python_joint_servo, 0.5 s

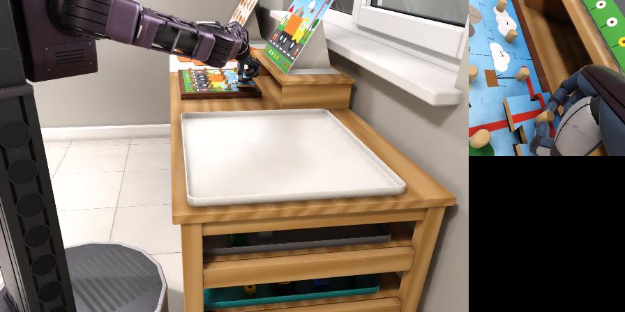R joints 70 12 -72 58 43 -61 41, 667 -20 783, -1 0 -100, 99 12 -1, 2, tips 15 28 90, 16 48 91, 6 37 54, -8 35 48, -18 34 44. Torso joints 556. Base. Camera -319 -987 1161, 63 65 -43, 72 -69 2
arm.servo_j([1.223, 0.215, -1.255, 1.013, 0.758, -1.071, 0.718])
arm.gripper.move(0.002)
arm.move_thumb(0.015, 0.028, 0.090)
arm.move_index(0.016, 0.048, 0.091)
arm.move_middle(0.006, 0.037, 0.054)
arm.move_ring(-0.008, 0.035, 0.048)
arm.move_little(-0.018, 0.034, 0.044)
torso.move(0.556)
base.move(0.000, 0.000, 0.000)

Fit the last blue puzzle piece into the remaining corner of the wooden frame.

arm.servo_j([1.203, 0.228, -1.268, 1.047, 0.678, -1.049, 0.793])
arm.gripper.move(0.000)
arm.move_thumb(0.015, 0.031, 0.088)
arm.move_index(0.016, 0.045, 0.090)
arm.move_little(-0.018, 0.034, 0.045)
